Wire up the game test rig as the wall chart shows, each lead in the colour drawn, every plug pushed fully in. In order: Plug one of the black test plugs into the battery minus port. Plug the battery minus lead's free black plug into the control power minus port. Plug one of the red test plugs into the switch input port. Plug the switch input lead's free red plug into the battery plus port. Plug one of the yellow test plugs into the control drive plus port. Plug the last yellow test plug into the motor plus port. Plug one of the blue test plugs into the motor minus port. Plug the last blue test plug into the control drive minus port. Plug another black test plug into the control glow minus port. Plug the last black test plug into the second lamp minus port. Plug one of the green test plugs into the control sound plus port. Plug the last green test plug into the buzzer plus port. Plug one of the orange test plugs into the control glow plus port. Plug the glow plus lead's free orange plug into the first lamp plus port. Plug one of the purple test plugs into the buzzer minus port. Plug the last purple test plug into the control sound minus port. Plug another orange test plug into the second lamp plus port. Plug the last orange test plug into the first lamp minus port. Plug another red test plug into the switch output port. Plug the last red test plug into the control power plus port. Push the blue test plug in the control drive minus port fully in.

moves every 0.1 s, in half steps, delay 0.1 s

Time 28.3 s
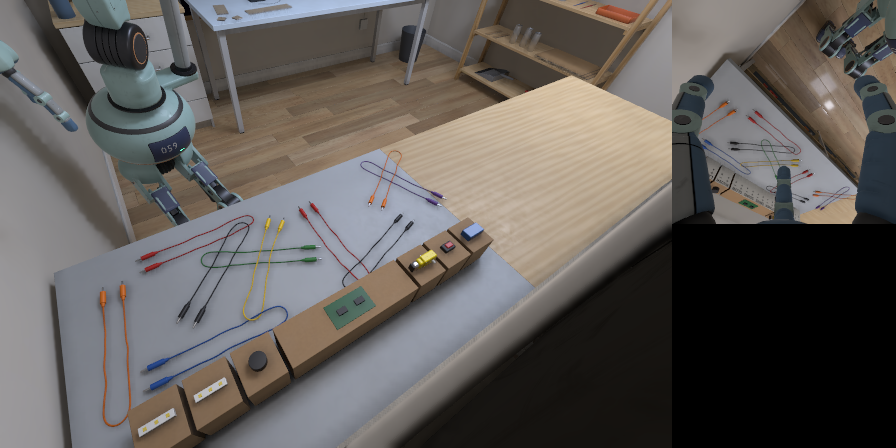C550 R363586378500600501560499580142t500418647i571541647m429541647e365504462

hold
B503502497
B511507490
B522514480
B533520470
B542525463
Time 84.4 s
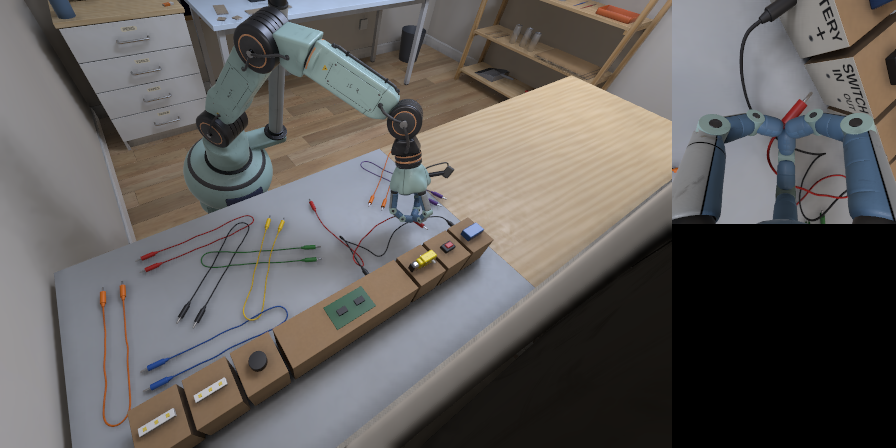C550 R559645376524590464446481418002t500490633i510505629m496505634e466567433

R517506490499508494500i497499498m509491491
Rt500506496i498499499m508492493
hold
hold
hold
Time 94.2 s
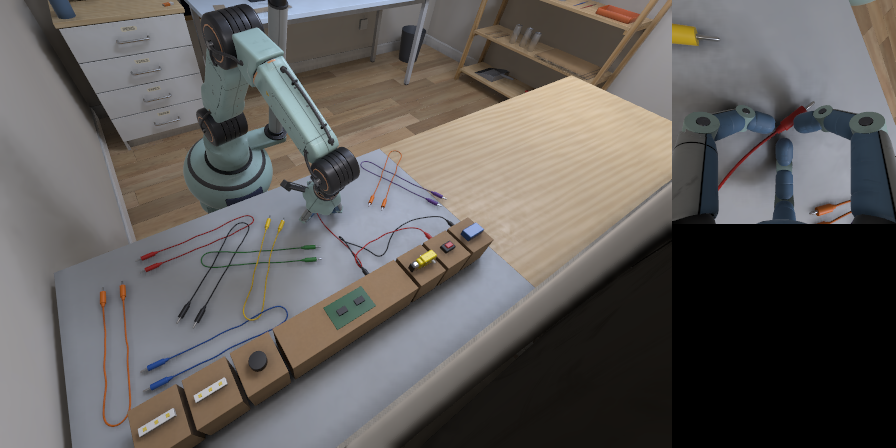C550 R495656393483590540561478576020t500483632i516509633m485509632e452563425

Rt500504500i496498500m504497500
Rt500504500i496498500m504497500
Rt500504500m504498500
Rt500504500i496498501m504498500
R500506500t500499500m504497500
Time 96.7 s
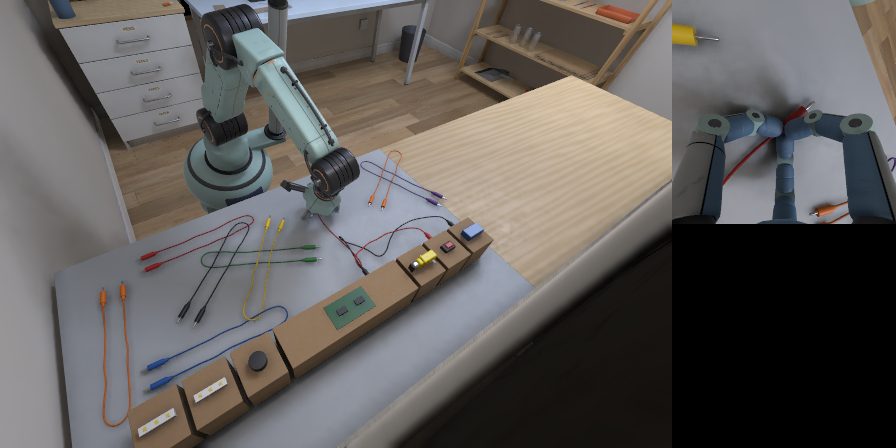C550 R495656393482590540561478576004t500490632i509505629m493506633e452563425

R500494500
R500486500m504497497
R500478500i500500502m503497498
R500472500
R500466500i500500501
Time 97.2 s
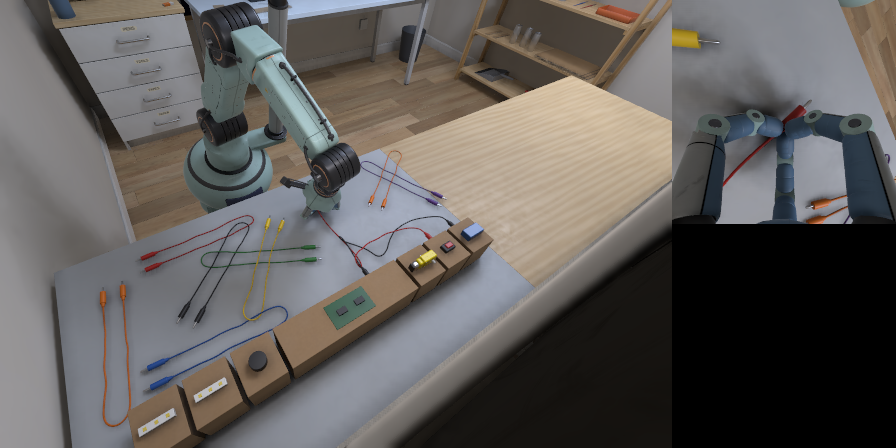C550 R495653393482590540561478576004t500490633i509505630m493506633e451562426

R500464500
R500468500
R500482500
R500494500
hold
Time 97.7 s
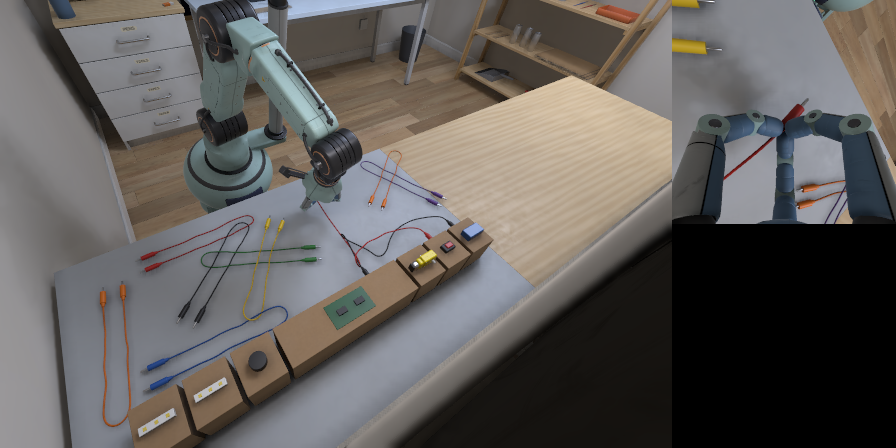C550 R495646393482590540561478576004t500490633i509505631m493506633e449561428

R500500500
R504498500498502501500t500504498i499499499m505496496
R522488499495510503500t500505497i497498498m506495495
R540480498491520505500m507495495
R555482497482540508500i497498498
R564488496473558508500t500505497m507494495
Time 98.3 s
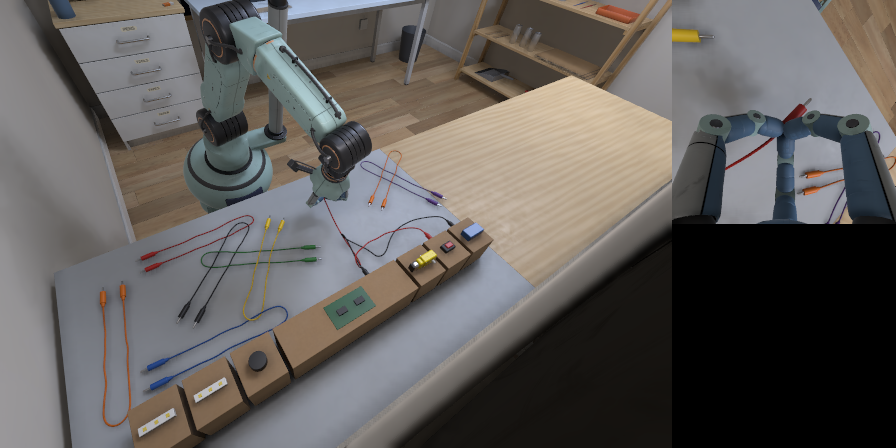C550 R503643392485592535574487566002t500491632i507504629m493506633e451561428

R565492498470566508500
R563496497471570505500t500506497i497498499m507493494
R557498496471572502500t500507496i496498498m508493493
R553498496475572500500t500507495i495497497m509492492
R553498496477572497500t500508495i495497497m510492492
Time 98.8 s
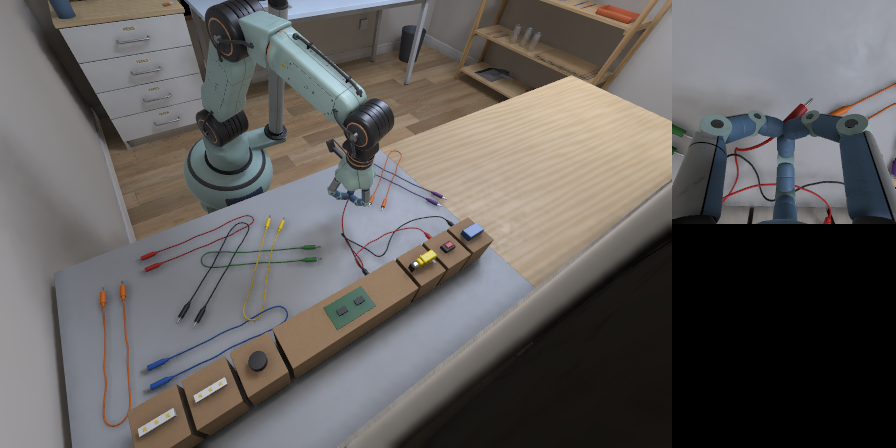C550 R518642391495598517599502515001t500491633i507504630m493506634e453561430

R553500496478572494500
R554500498478574489500
R551500497482574487500
R549502498484574484500
R550502495485572481500
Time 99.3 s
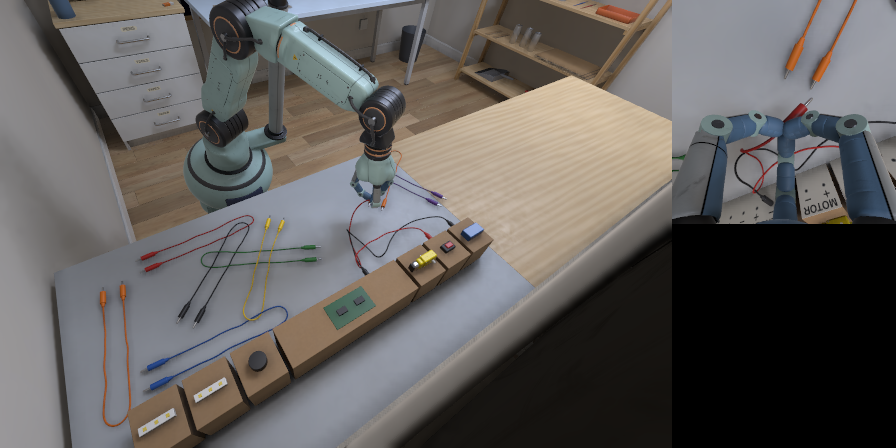C550 R533642389507600497586492450001t500492633i507503630m494506634e455560433

R550502495486572478500
R550502495488572475500
R551504497489572472500
R552504494491568471500
R553506493493568467500
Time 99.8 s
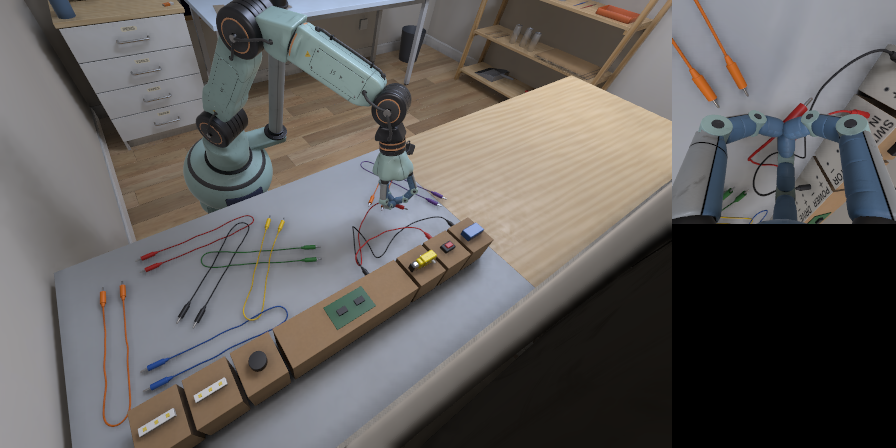C550 R547642387519595476533471410001t500492633i507503630m494506634e457561436

R555506492496568463500
R557506491496566461500
R560508489497564458500
R558510488498556460500
R551510485499546466500
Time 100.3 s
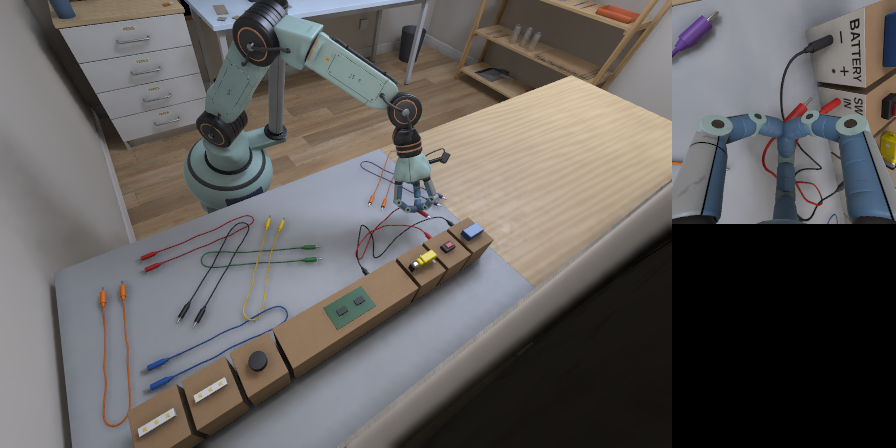C550 R563644384530585457464468412001t500492633i507503630m494506634e464564436

R540510482500532475500
R531508482498516485500
R516504489499506494500t500507495i495498497m509492492
Rt500506496i497499498m508493493
hold
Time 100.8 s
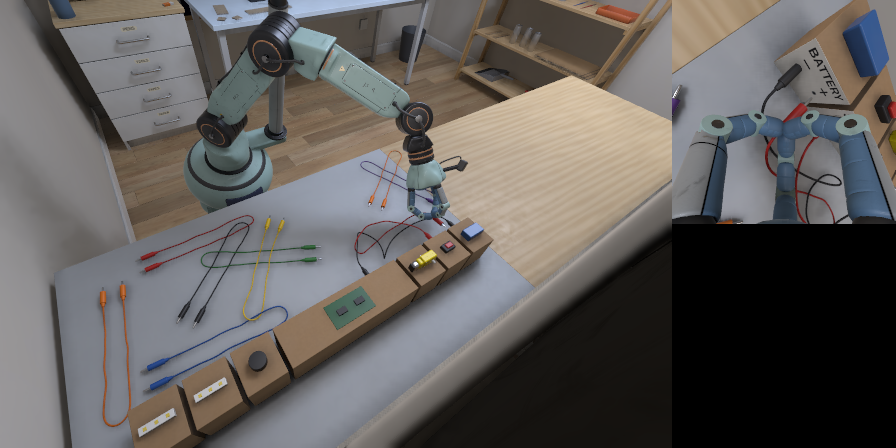C550 R572646380533580451443476422001t500492633i507503630m494506634e471569435

hold
hold
hold
R507502492507504508500
R514504483512504514500
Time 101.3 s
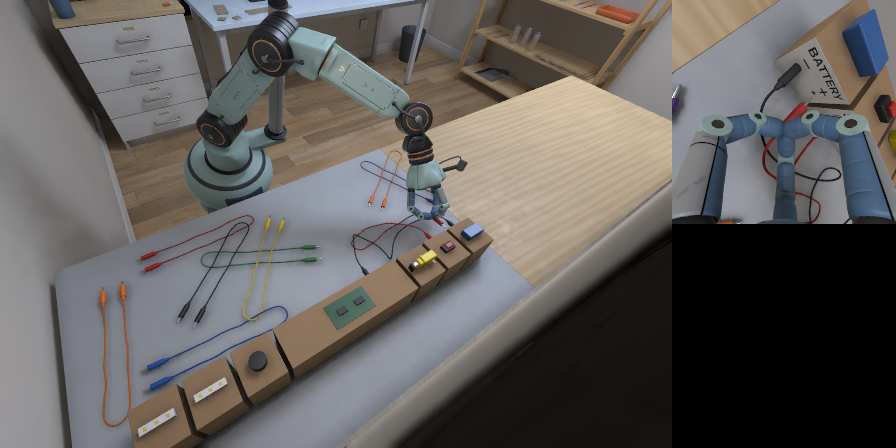C550 R572646380533581451443476422001t500492633i507503630m494506634e471569435

R510508485509502509500
R501508490
R498506492
R499508494
R497508495
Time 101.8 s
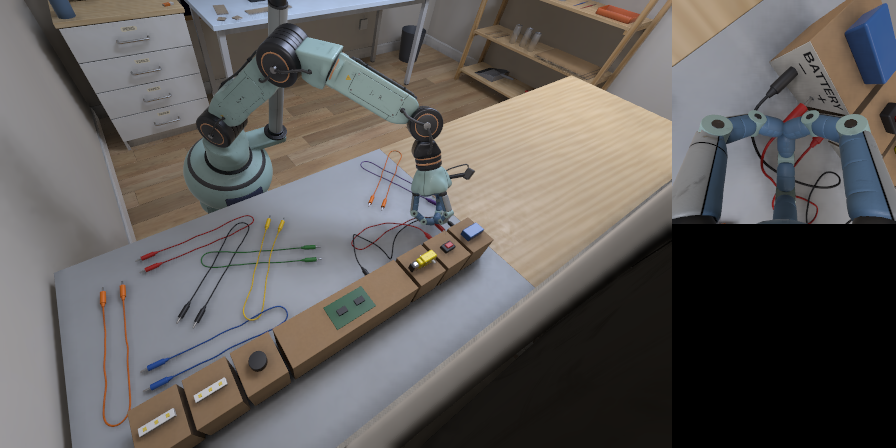C550 R573648377527585455443477421001t500492633i507503630m494506634e476574433

R497506495
R501502493
R505498493
R508496493
R508498493t500507495i495498497m509492492
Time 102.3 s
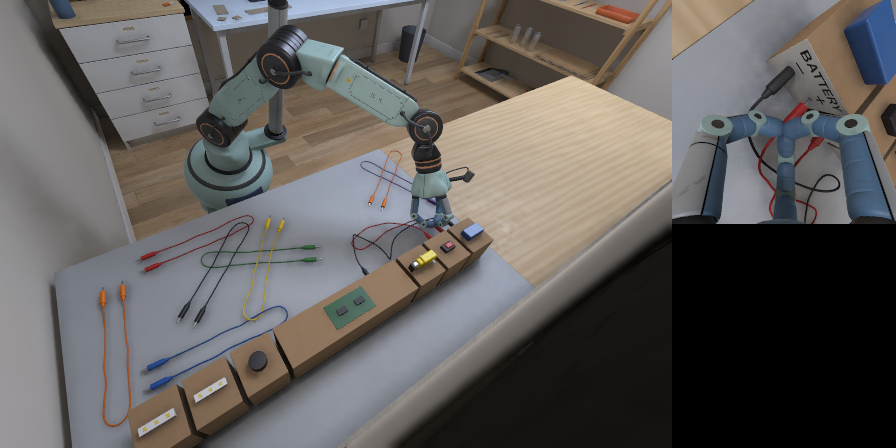C550 R573648376528585455443477421001t500492633i507503630m494506634e476575432

R506500494t500508495i494497497m510492492
Ri494497496m510491491
R503500496
hold
hold
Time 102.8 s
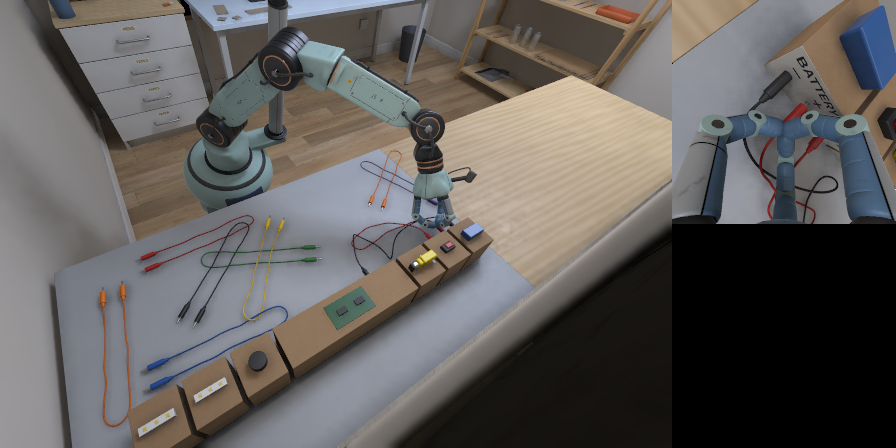C550 R574648375528585455443477421001t500492633i506503630m493506634e477575432

R502500495494500497500t500510493i492496495m513490489
R505500493486500492500t500515488i486492488m519487481
R507500492485500490500t500518485i483491484m522485476
R506502490484500488500m523485476
R507502487482500489500
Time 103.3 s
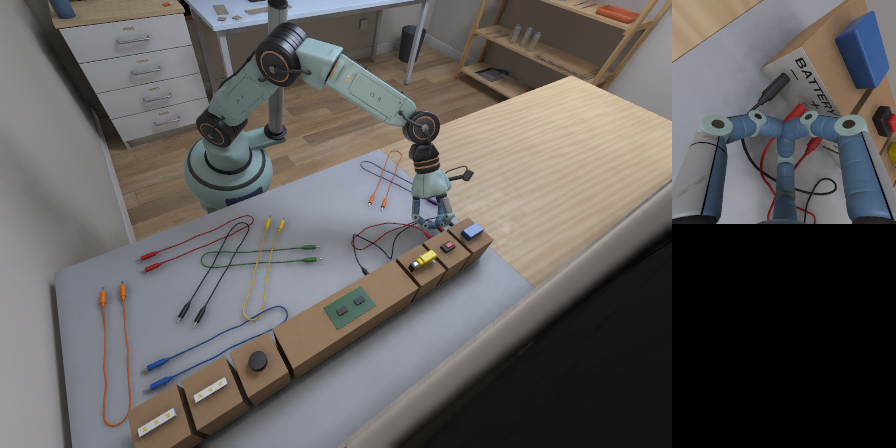C550 R574648375533578447441473424000t500492633i506503630m493506634e475573434

R508502486484500488500
R508502489
R508500489496500497500
R504500491
R503500494
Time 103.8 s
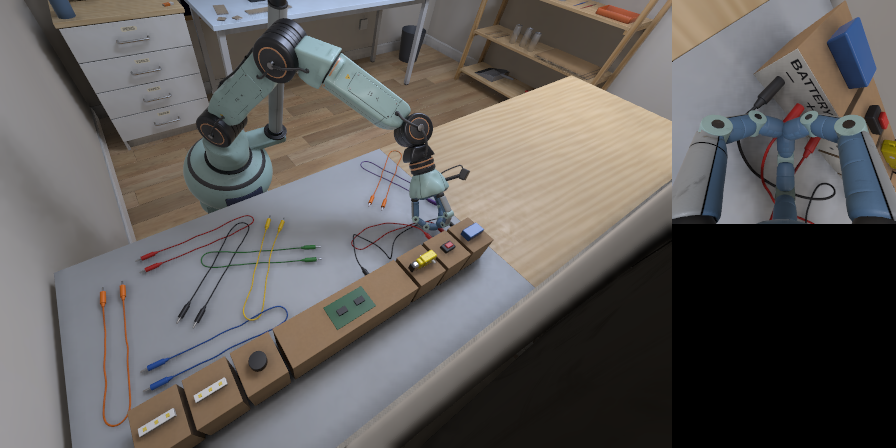C550 R575648374536572441440470426000t500492633i506503630m493506634e474572434

R503500496
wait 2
R501500497t500515487i485492486m520486478
R500500500t500505494i495497494m509492489
R498500501t500493499i507504501m495501497
R496498505t500488500i511507503m489504499
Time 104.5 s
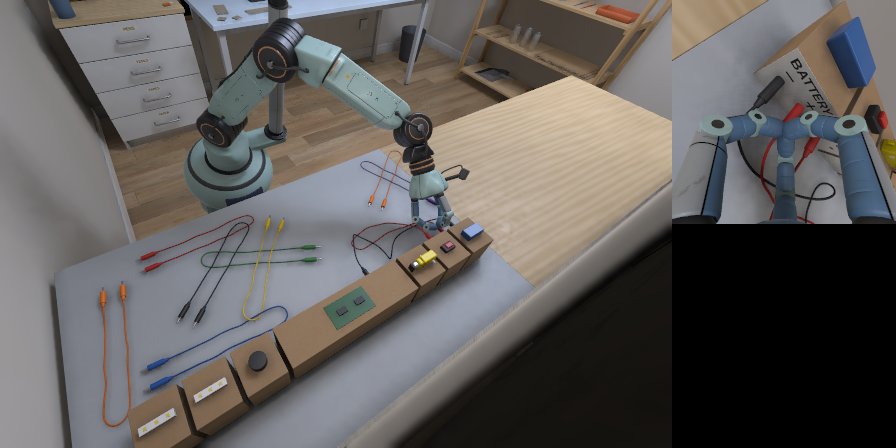C550 R575648374536572441440470426000t500492633i506503630m493506634e474572434

R492496511t500488501m488505500
R488494516t500490501m492504501
R470488517501494506500t500494501
R446480514501486513500t500499500
R422478504502472524500t500502500
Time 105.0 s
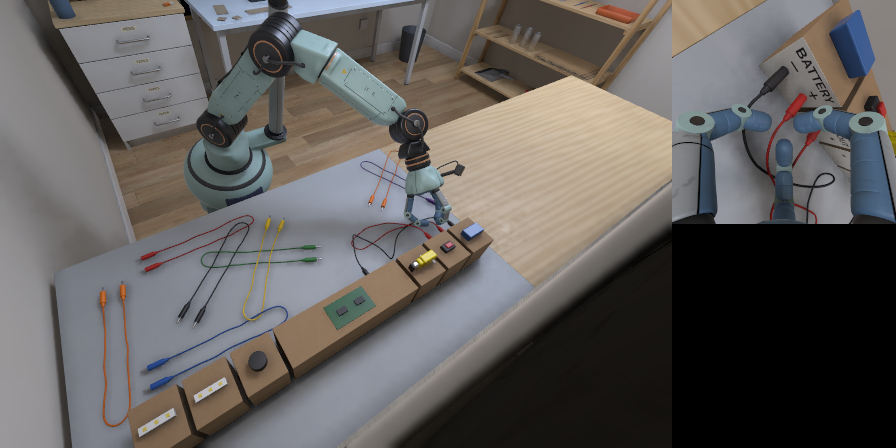C550 R570646377536573442443469424026t500477633i517510633m482510632e467566436

R408484499504458537500t500503500m501500500
R408488494504452539500
R414490493505450538500
R419492490506448536500
R423494490509446532500
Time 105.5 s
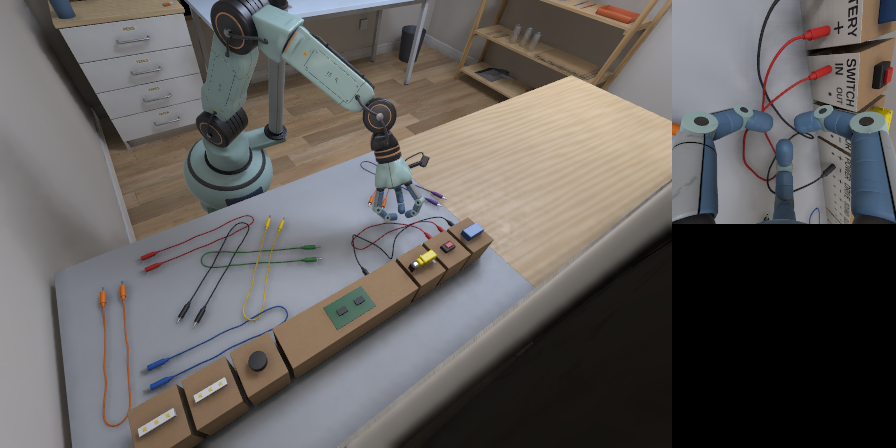C550 R548643377532584457484460410024t500480633i517510633m483510632e453558437

R421496489509442532500
R421496489509440529500
R420498488510436526500
R417498487512432525500
R414498486514428522500
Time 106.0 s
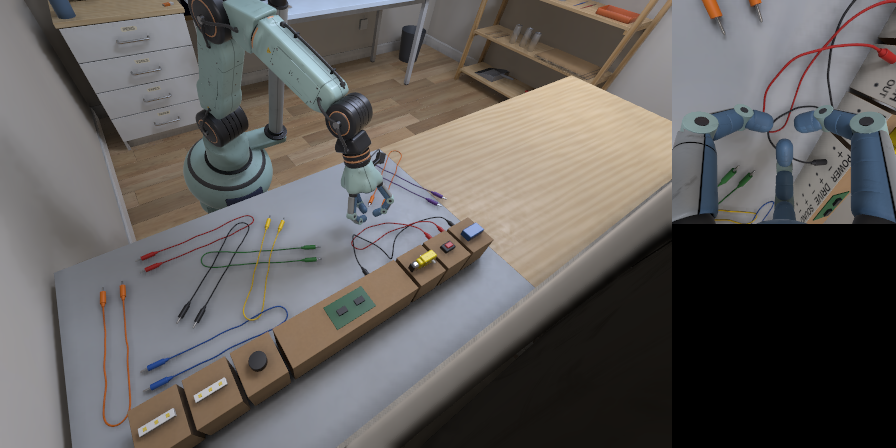C550 R526642375526594480543470415024t500480633i517510633m483510632e444555437

R412500485517424518500
R411502483518424515500
R409502484518424511500
R404504485521422504500
R403504483522424502500
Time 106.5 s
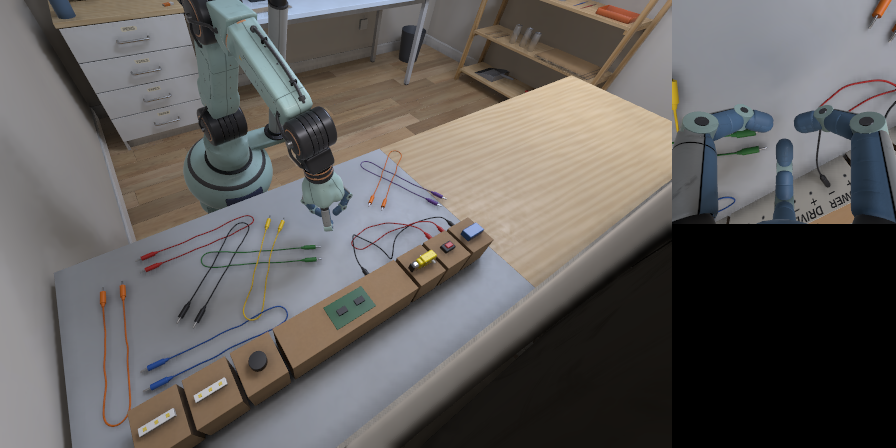C550 R502642373516598509592488462024t500480633i517510633m483510632e441555434

R399506483524426498500
R394508483526426493500
R400512485522434490500
R411512488520446491500
R432516492513466495500
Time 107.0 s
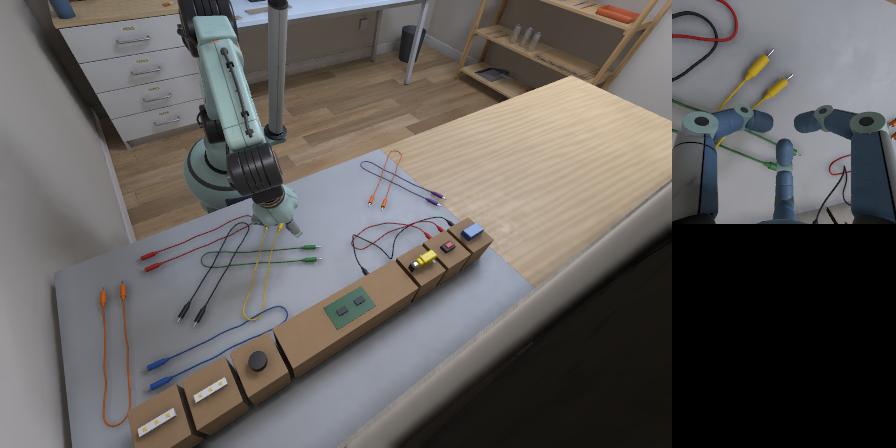C550 R475643370507593537595483525024t500480633i517510633m483510632e440559424

R455516498508484498500
R478510501503494501500
hold
hold
R500500500500500500500
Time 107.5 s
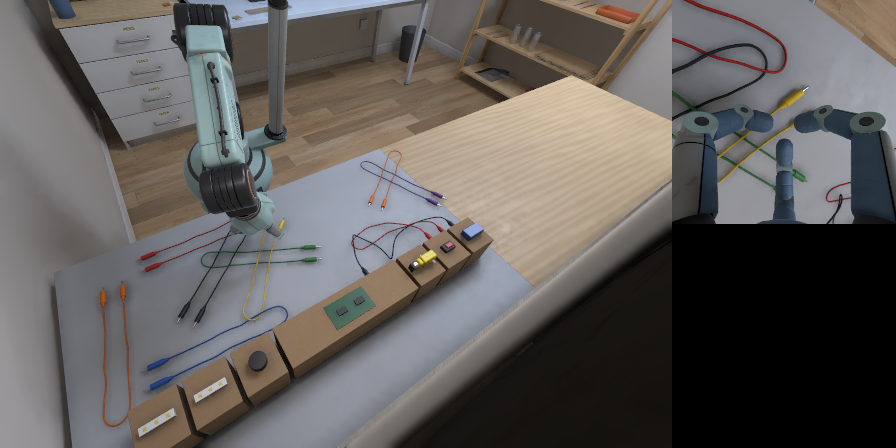C550 R464646369503590544590478539024t500480633i517510633m483510632e438561421

hold
R499504503498500501500
R502522515491502500500
R504542528484502500500
R503542526487502501500
R503534517
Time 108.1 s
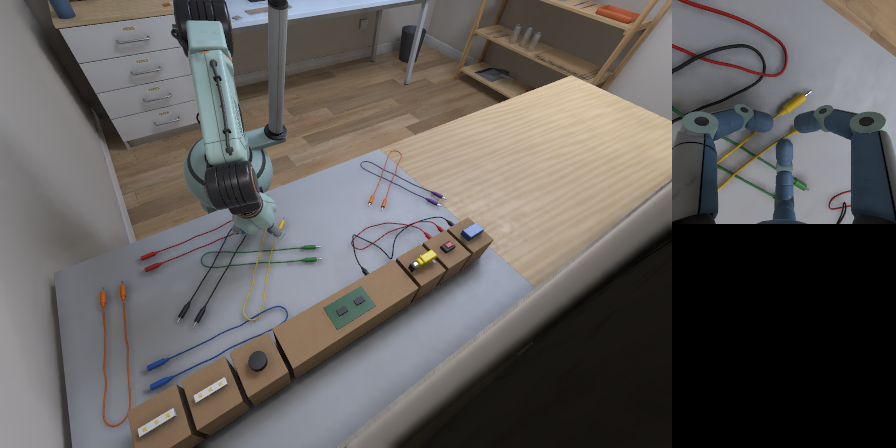C550 R465652373503593537590481539024t500480633i517510633m483510632e438558426

R500526509
R501516506
R500510504
hold
hold
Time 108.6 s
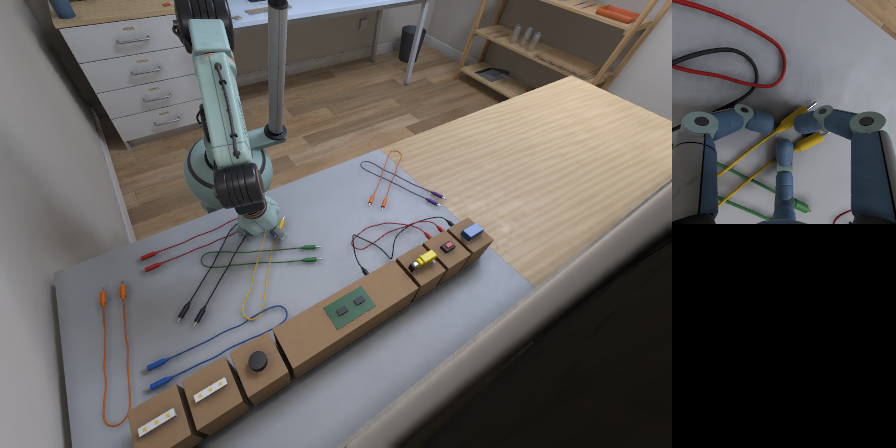C550 R465657375503593536590482539023t500480632i516510631m483510632e438558426

Ri501501502m499499501
hold
Rt500504500i497498501m504497500
hold
Rt500504500m504497500
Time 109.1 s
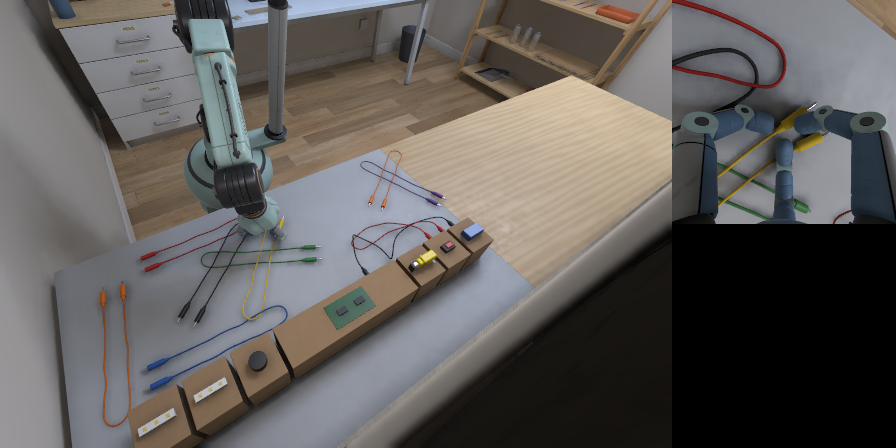C550 R465656375503593536590482539022t500481632i516510631m484510633e438558426

R500508500t500504500i497498501m504498500
Rt500504500m504498500
Rt500504500i501501501m504498500
Rt500504500m504497500
Rt500499500m504497500
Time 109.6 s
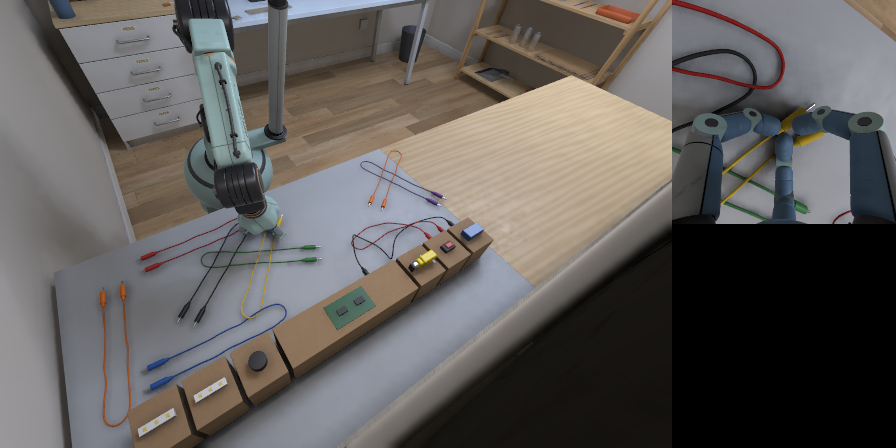C550 R465657375503593536590482539012t500488632i515509631m490506633e438558426

Ri502501502m504497500
Rt500501500m501499499
Rt500504499i498499500m503498497
Rt500504498m503498496
R500504500i497498500
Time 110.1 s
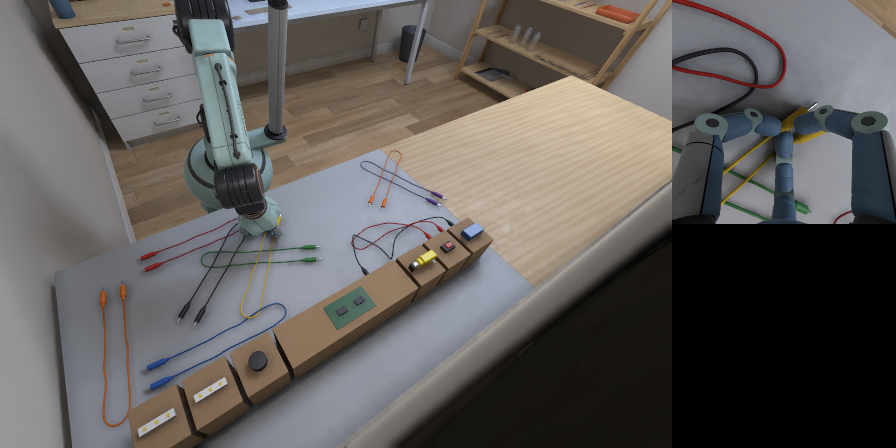C550 R465657375503593536590482539010t500489632i517510630m493505632e438558426

hold
hold
hold
R500502500
R500498500
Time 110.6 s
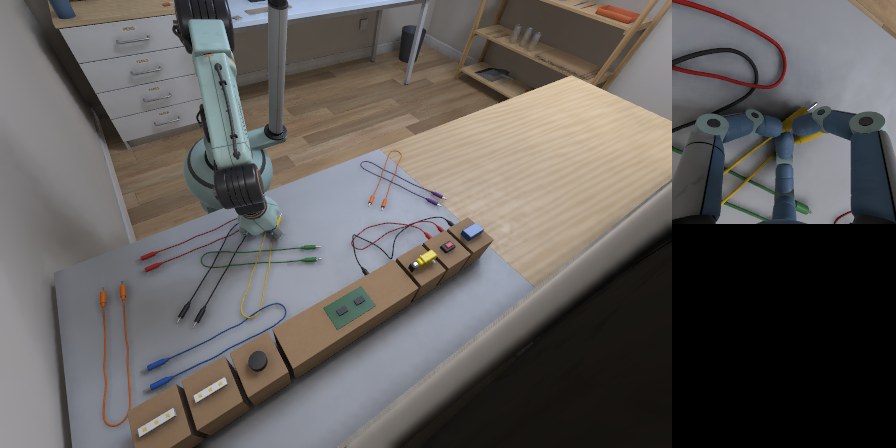C550 R465657375503593536590482539008t500489632i515508629m493505632e438558426

R500492500
R500484500t500502499i500500501m503498498
R500476500t500501500i501501501m502498499
R500468500
R500466500
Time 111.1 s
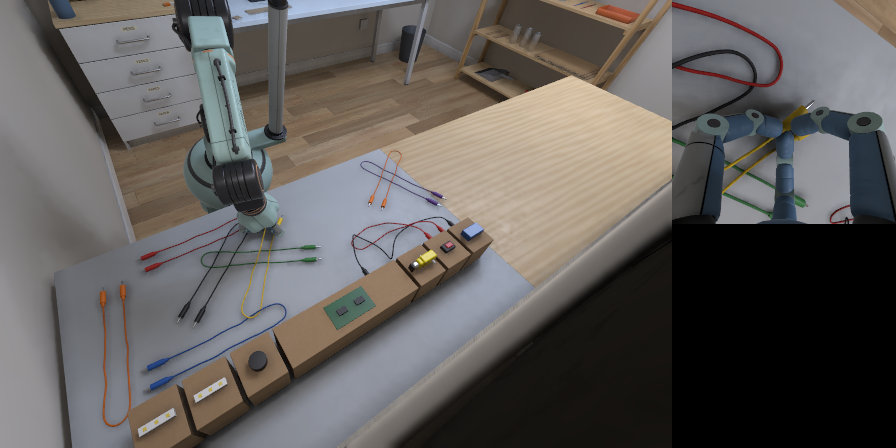C550 R465654375503593536590482539008t500490632i514508630m493505632e438557427

R500466500t500502499
R500472500
R500486500
R500496500
R500500500
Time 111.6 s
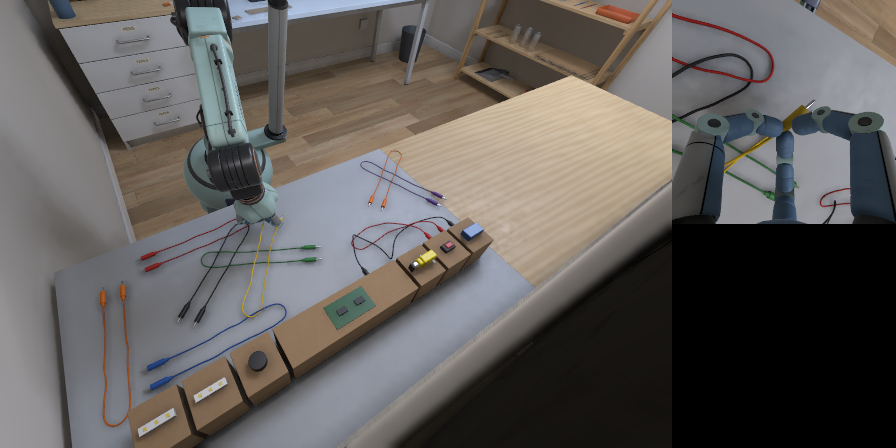C550 R465646375503593536590482539008t500490632i515509631m493505632e437556430

hold
R509496495498504501500i499499500m503497498
R526482485496516505500t500502499m503497497
R542478477491534509500t500503499m504497497
R551484472484556513500i499499500
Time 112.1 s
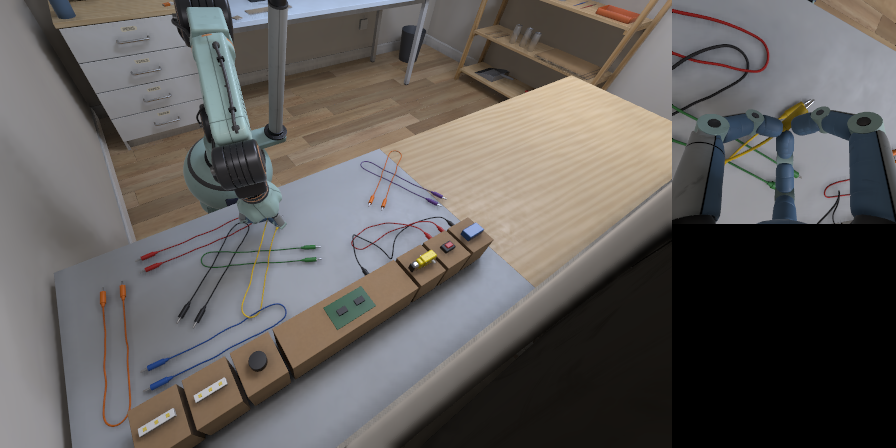C550 R469644373504594533594485531008t500490632i514508631m493505633e437556429

R552492471481572515500
R552494473482578512500t500504498i498499499m505496496
R552498473482580508500i497498498m506495495
R547500474481580506500t500505497i496498498m507494495
R544500473480580502500t500506497i496498498m508493494
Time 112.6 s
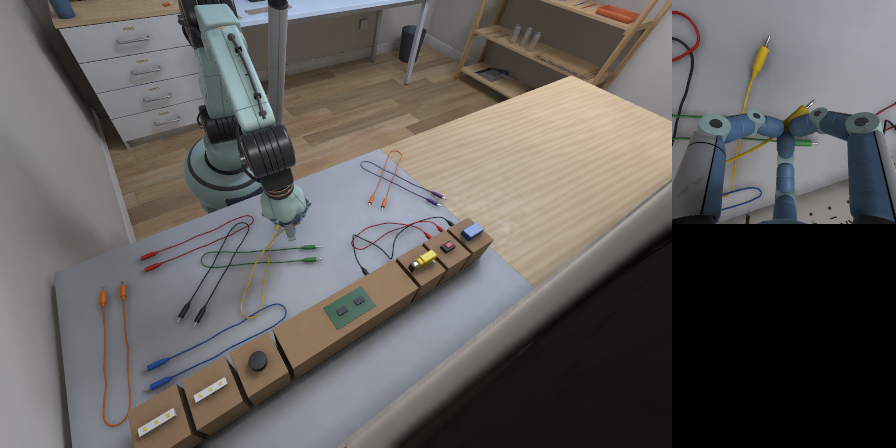C550 R483642364507599513594498466006t500491632i512507630m493506633e439556430

R544500473483580498500t500507496i496498498m509493493
R545502475484582493500i496498498m509492492
R544504476483580491500t500507495m509491492
R543504474484580488500
R544504473486582483500
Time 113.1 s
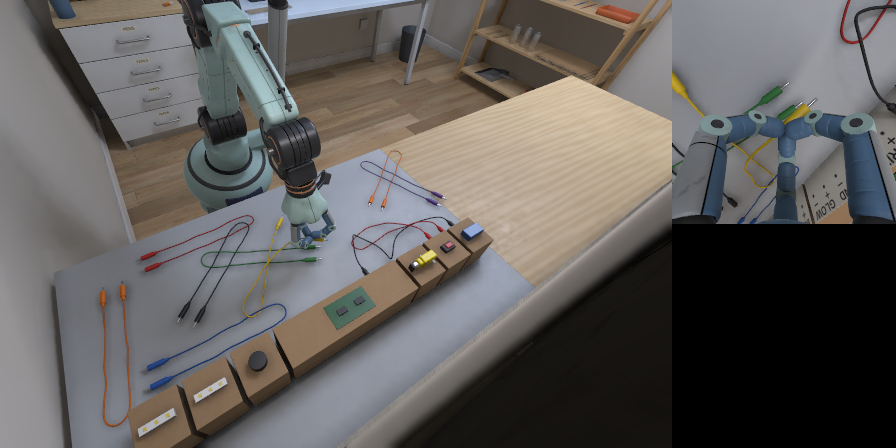C550 R496643356512599488538484409002t500492632i509505628m495507633e441556432

R546506472487580480500
R546508472486576476500
R547508469485574474500
R544508468488566475500
R540508469493550479500
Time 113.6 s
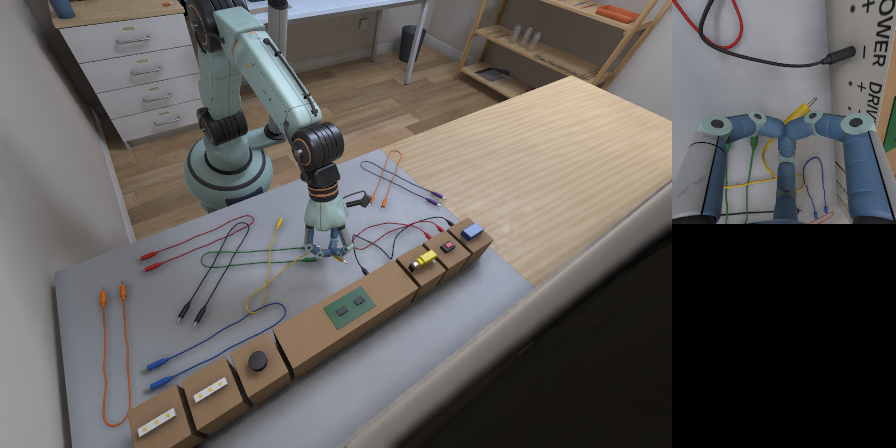C550 R509645347515593466466473410002t500492632i509505628m495507633e445558430

R533510473494532485500
R521508479495516491500
R509504491498506497500t500506496i499500500m508492493
R503500496t500505497i500500501m507493494
hold
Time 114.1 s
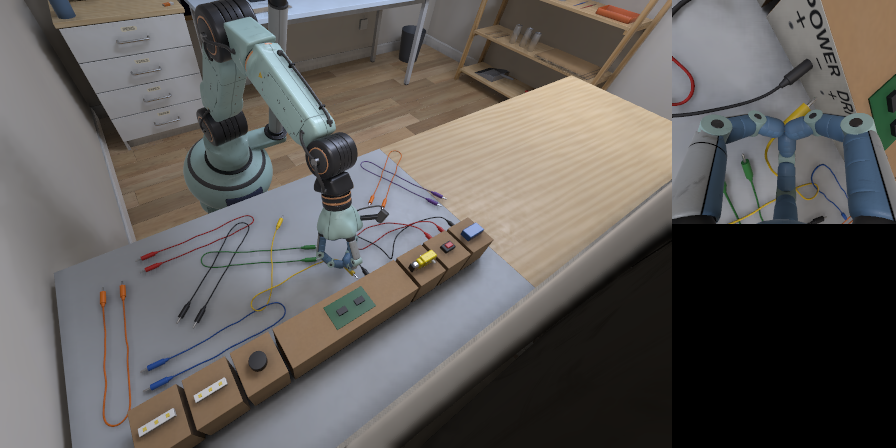C550 R514646342516591461451473417002t500492632i509505628m495507633e449561427

hold
R507502496499506498500t500506497
R511504491501512497500
R508506489
R501508490500504500500
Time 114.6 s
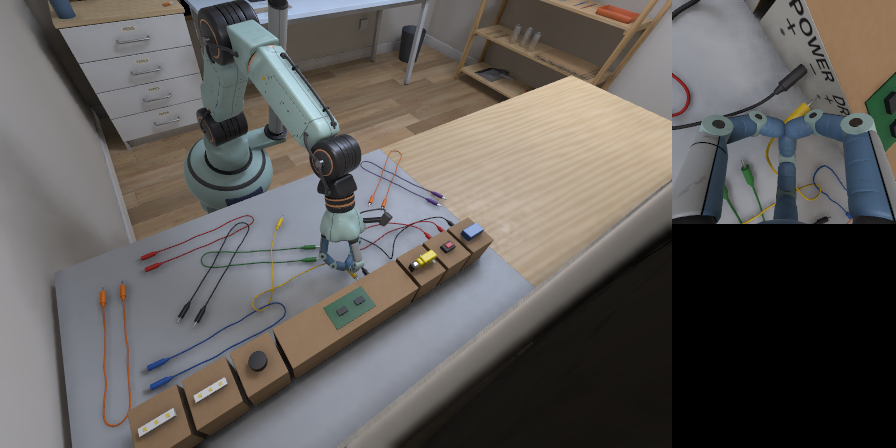C550 R516647341515591461446474420002t500492633i509505629m495507634e450562426

R498508492
R497508495
R496506493
R498506492
R502502495
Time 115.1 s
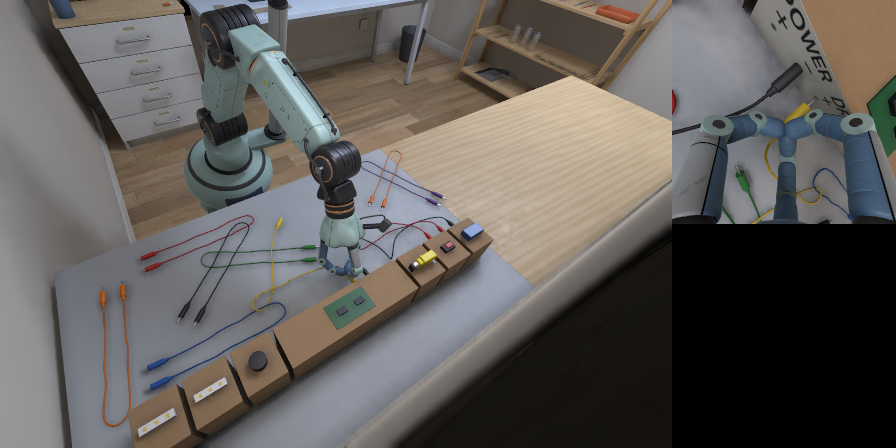C550 R515649339515591460445474420002t500492633i509505629m495507634e451563425

R504498495
R508496493
R510498492t500507496i498499500m508491493
R506498494t500507495i497499499m509491492
Rt500508495i496498498m511490491
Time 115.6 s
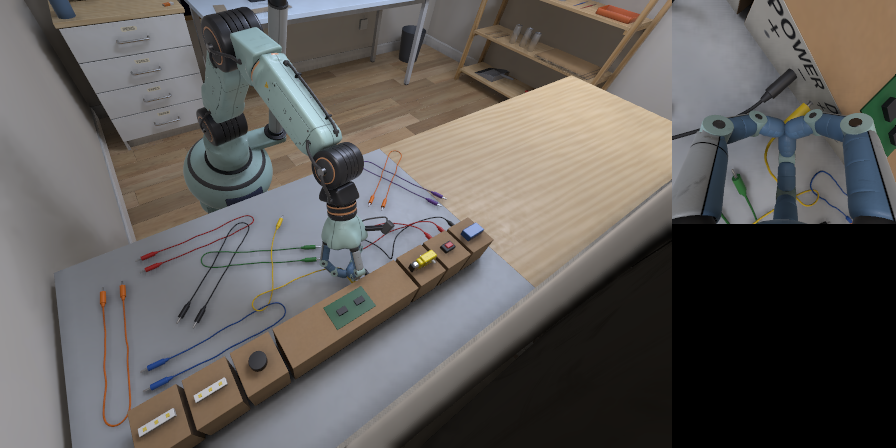C550 R516648338515591461445474420002t500492633i509504629m495507634e452564424

Rt500508494
hold
R503500496497500499500t500510493i494498496m513489488
R504500495489500492500t500515488i488494490m519485480
R503500494481500486500t500518485i485492486m523483475
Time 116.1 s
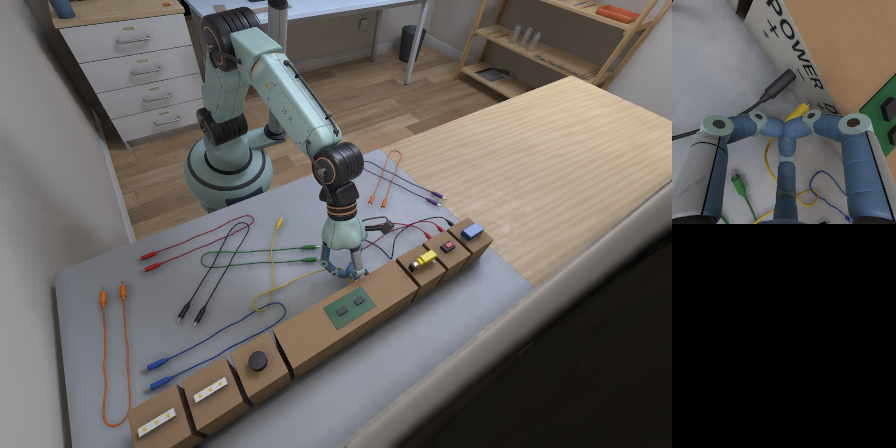C550 R516648337515590459445473421001t500492633i508504629m495507634e452564424

R504500491474500482500
R506500490472500483500t500518485
R508500489472500483500
R511500487476500481500
R512500489484498488500
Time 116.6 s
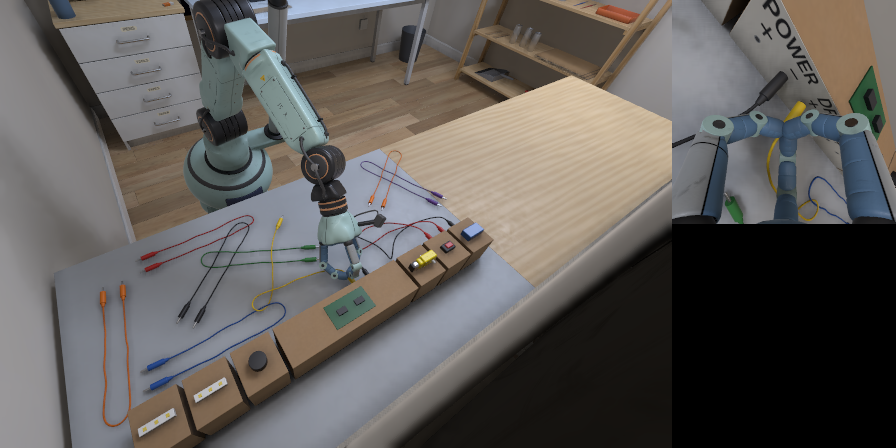C550 R517648336527575440440464428000t500493632i507502628m496508634e448560429

R510498490
R507498492
R504498495
hold
hold
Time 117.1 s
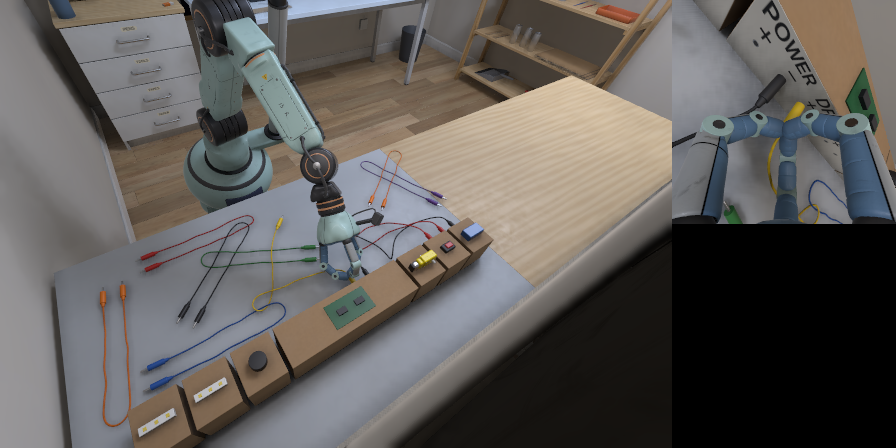C550 R517648336530572437439463429000t500493633i507502628m496508634e447559430

R502498499t500518486i486493487m522483475
R500498500t500511491i491496493m515487483
R499498503t500498497i501502500m500496493
R497496504t500488500i509507504m489503498
R494496510t500487501i510507504m487504499
R488494516t500487502m486504502
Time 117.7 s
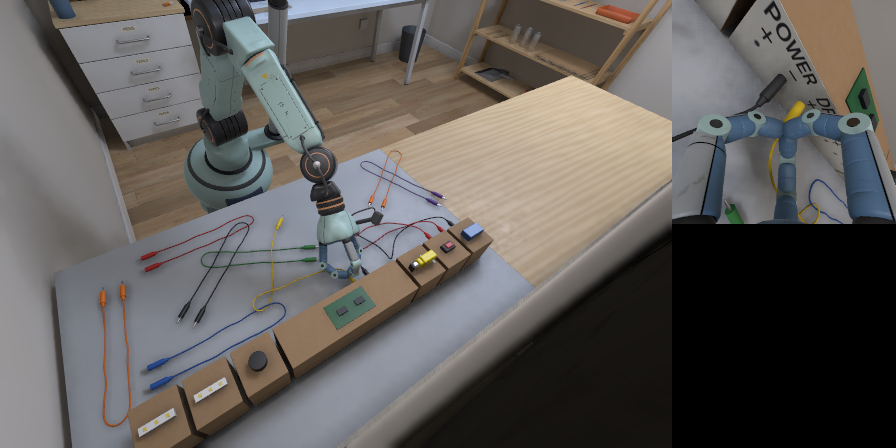C550 R517648337530571437440463429010t500487631i511506630m491508631e446558431

R479486523499494510500t500491501m493501501
R469480531496484525500t500496500m498499500
R463480532495472544500t500501500
R460484531496460559500t500504500m501500500
R461488529502452565500
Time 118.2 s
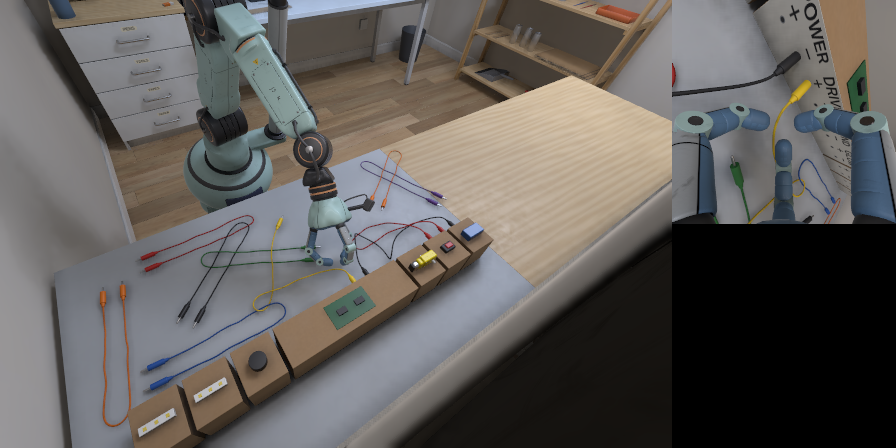C550 R510644343524574438456451424027t500477633i517510632m482510633e441555436

R462490526508450564500
R464494525514446561500
R463496523520444557500
R462496521527440552500
R465496519531436547500
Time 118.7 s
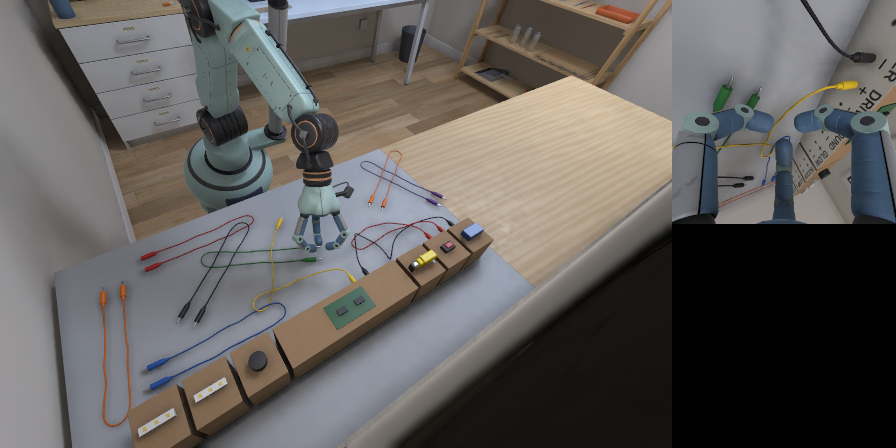C550 R499642351505588452526452416024t500480633i518510632m482510633e439553438

R465498519535434538500
R464500518538434531500
R463500516540432523500
R464500518542430513500
R462502519543430503500
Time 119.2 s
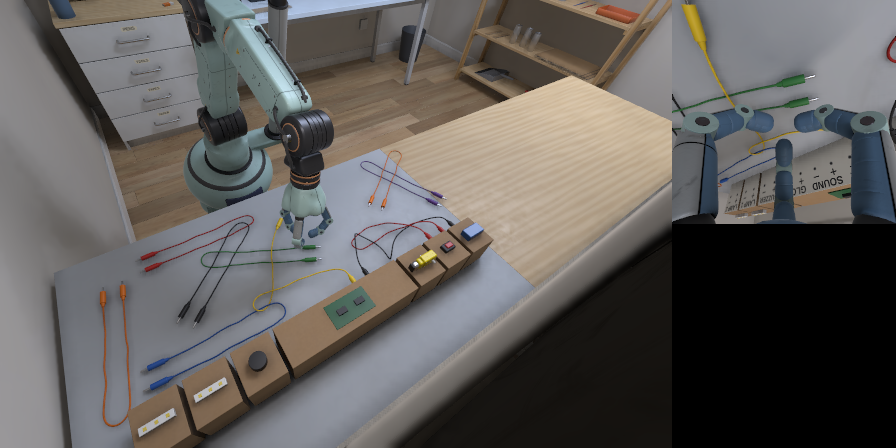C550 R489641357496598483582493443024t500480633i518510632m482510633e440555434

R461504517544430496500
R461506517543432487500
R461508520544434480500
R462510519539442476500
R467512519534452474500
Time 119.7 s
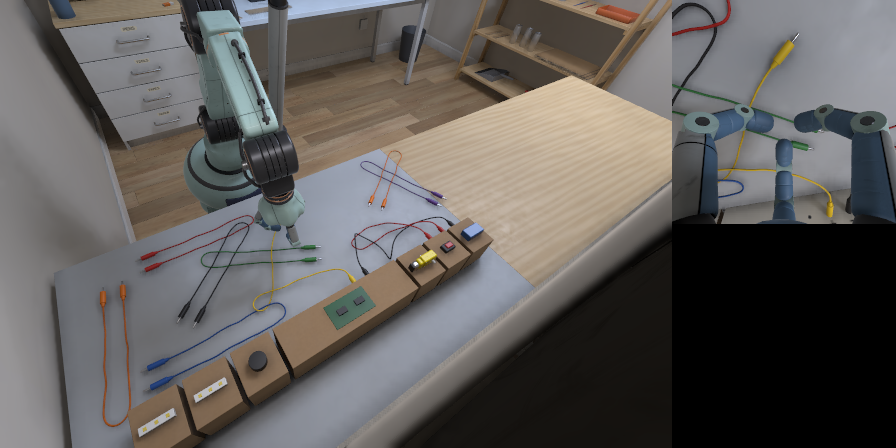C550 R479642364502598522600497503024t500480633i518510632m482510633e441559426

R474514519526468481500
R481516515516482489500
R490512510509492495500
hold
R500500500
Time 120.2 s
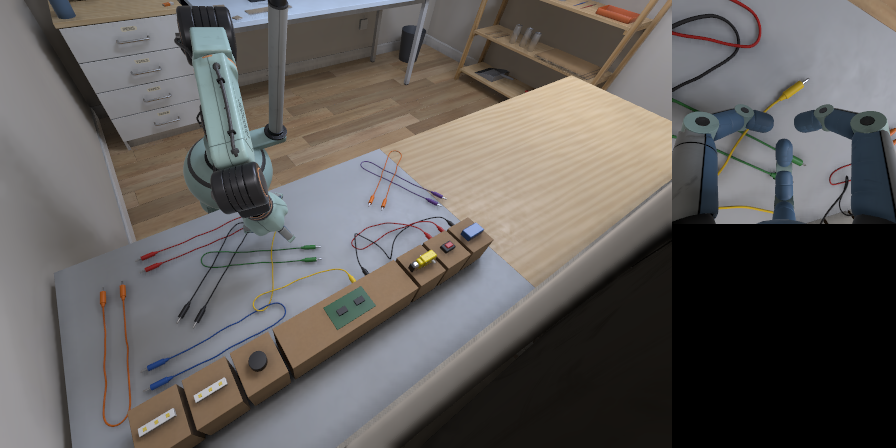C550 R473646369509590543594478527024t500480633i518510632m482510633e440562420

hold
R499504503
R496524518500504500500
R492542532500506500500
R496542530
